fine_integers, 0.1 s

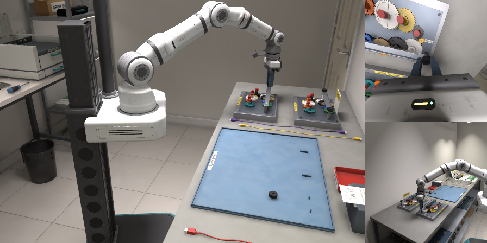R 694 323 94, 0 0 -100, -1 100 0, 23. Base. Camera 174 -1234 615, 5 91 -42, 100 -5 0
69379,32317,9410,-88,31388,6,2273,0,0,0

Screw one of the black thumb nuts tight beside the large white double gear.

69217,32345,9276,7396,30604,-138,30,-3,-1,1
